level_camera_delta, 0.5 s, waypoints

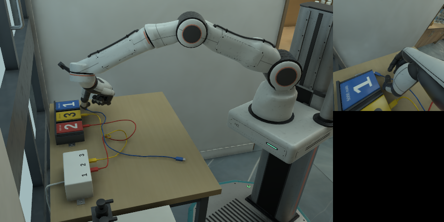R -302 737 1236, -30 94 17, 54 2 84, 4, tips 24 49 155, 25 86 157, 9 62 105, -14 57 94, -30 55 85. Base. Camera 773, 2 52 85, 100 -4 0

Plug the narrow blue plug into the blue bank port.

R486536509495487502499t500500500i500500500m500500500r500500500l500500500 B500500500
